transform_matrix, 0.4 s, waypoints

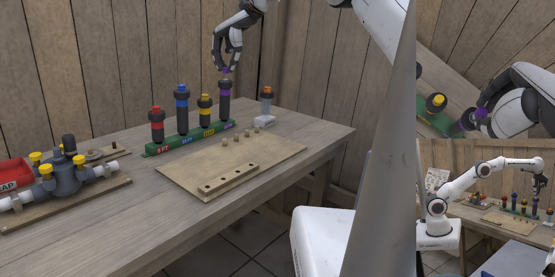R 797 358 1020, 1 3 -100, 56 83 3, 16, tips 22 46 177, 34 83 178, 9 84 178, -15 60 80, -31 59 72. Base. Camera -270 280 1218, 90 12 -41, 13 -99 1
matrix: -0.828 0.560 0.009 0.797 0.560 0.828 0.033 0.358 0.011 0.032 -0.999 1.020; gripper: 0.016; thumb: 0.022 0.046 0.177; index: 0.034 0.083 0.178; middle: 0.009 0.084 0.178; ring: -0.015 0.060 0.080; little: -0.031 0.059 0.072
base: 0.000 0.000 0.000

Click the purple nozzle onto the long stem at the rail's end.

matrix: -0.827 0.562 0.019 0.800 0.563 0.826 0.033 0.359 0.003 0.038 -0.999 1.005; gripper: 0.002; thumb: 0.023 0.059 0.173; index: 0.032 0.077 0.176; middle: 0.008 0.077 0.175; ring: -0.014 0.059 0.081; little: -0.030 0.059 0.073
base: 0.001 0.000 0.000
